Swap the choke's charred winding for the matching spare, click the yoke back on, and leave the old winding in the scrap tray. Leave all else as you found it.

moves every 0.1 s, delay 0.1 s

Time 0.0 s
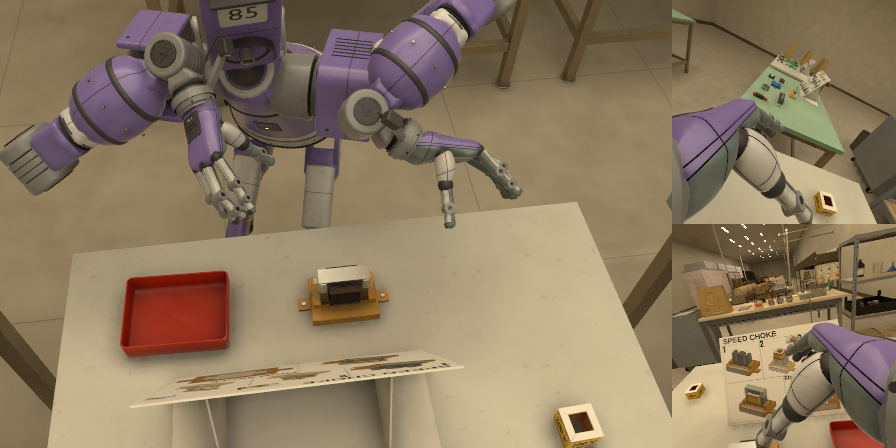C554 R469686406568568473480481404096t515488623i521606624m504606625r487607622e379698429 L553693401542551425412501452096t515512623i521394624m504394625r487393622e557652477

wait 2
Ri501500500r500489501
Ri502500500m501500500r500458494
Ri502500500m502500500r502437467
Rm502500500r503449447
Rr502478457
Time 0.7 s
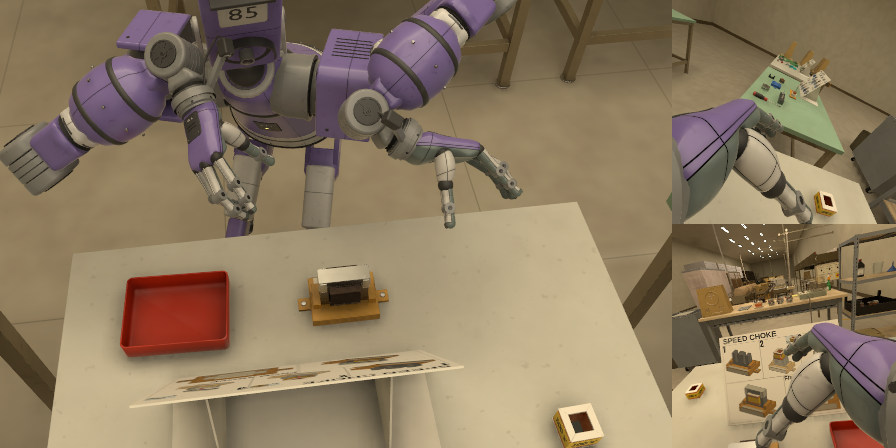C554 R469686406568568473480481404096t515488623i523605624m505606625r488550603e379698429 L553693401542551425412501452096t515512623i521394624m504394625r487393622e557652477

Rr501496479
Rr500499493
Rr500500495
hold
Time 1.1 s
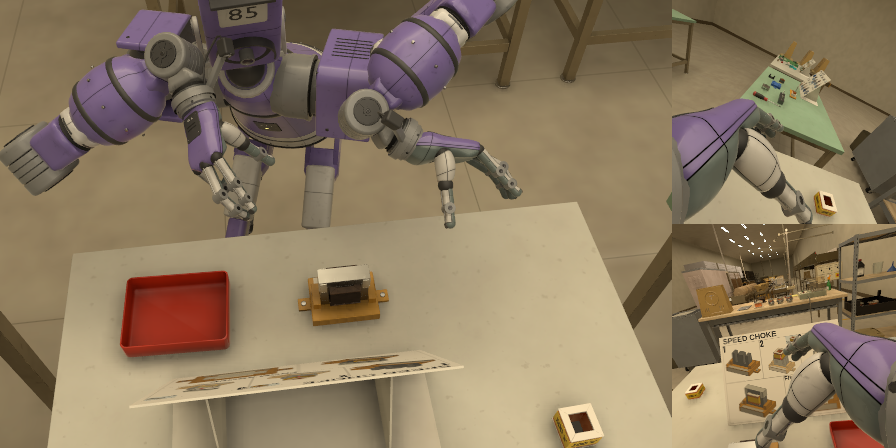C554 R469686406568568473480481404096t515488623i523606624m506606625r490539569e379698429 L553693401542551425412501452096t515512623i521394624m504394625r487393622e557652477

Li501500500r500511501
Li502500500m501500500r500542494
Li502500500m502500500r502563467
Lr503551448
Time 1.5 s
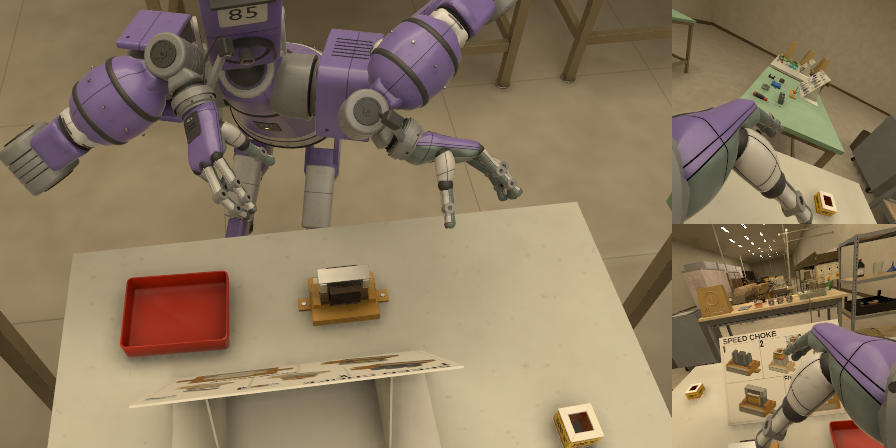C554 R469686406568568473480481404096t515488623i523606624m506606625r490540566e379698429 L553693401542551425412501452096t515512623i523395624m505394625r488437613e557652477

Lr503523456
hold
Lr500500492
hold
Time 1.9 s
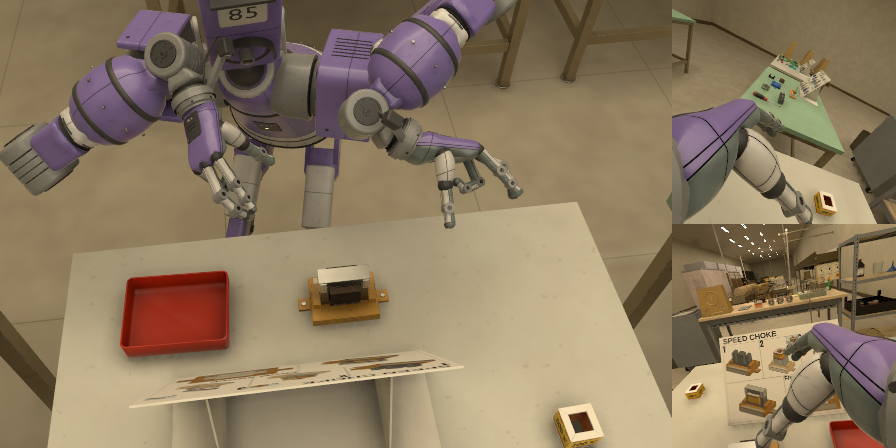C554 R469686406568568473480481404096t515488623i523606624m506606625r490540566e379698429 L553693401542551425412501452096t515512623i523394624m506394625r490460569e557652477

B498502501
B494507502
B488514505
B482520507
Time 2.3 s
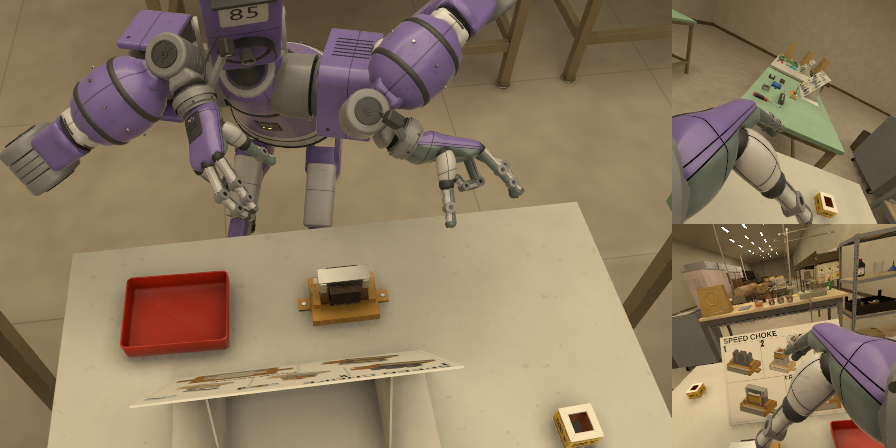C554 R473686408569568473481481404096t515488623i523606624m506606625r490540566e382698431 L556693403543551425413501451096t515512623i523394624m506394625r490460567e560652479

B476526509
B472530510
B470533512
B469534512
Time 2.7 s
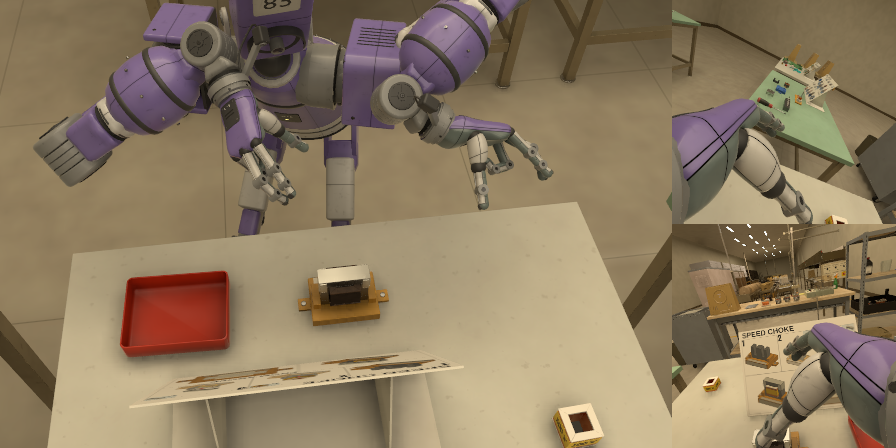C554 R490686417569568475484481403096t515488623i523606624m506606625r490540566e399698438 L574693415545551426414501448096t515512623i523394624m506394625r490460567e575652491

B470534512
B470533512
B473530511
B477525509
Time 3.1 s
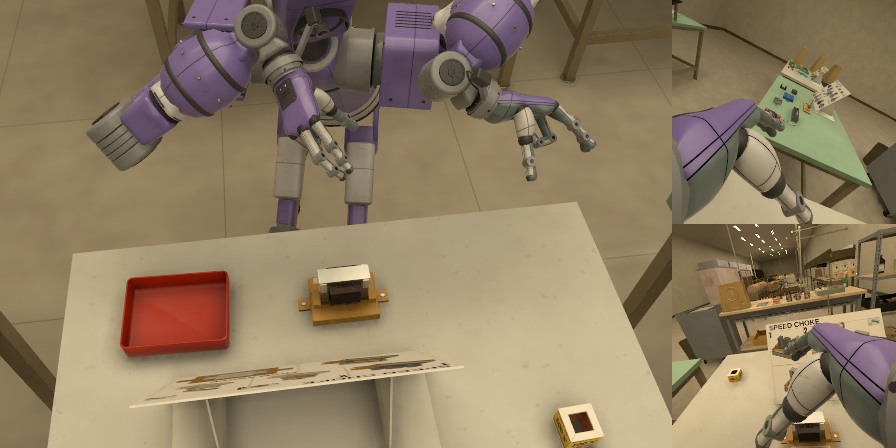C554 R508686427570568478487481403096t515488623i523606624m506606625r490540566e417698445 L591693428547551428416501446096t515512623i523394624m506394625r490460567e591652505

B482520506
B489513504
B495506502
hold
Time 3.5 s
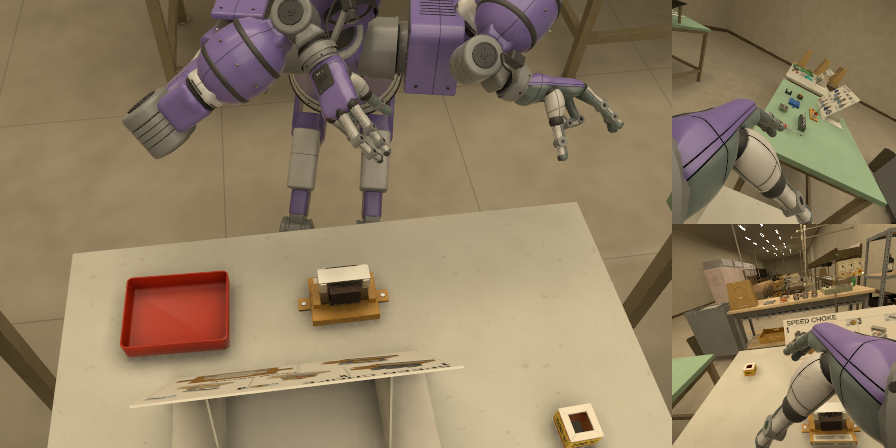C554 R518686434570568479489481402096t515488623i523606624m506606625r490540566e425698449 L601693436548551429417501444096t515512623i523394624m506394625r490460567e599652511

hold
hold
hold
hold
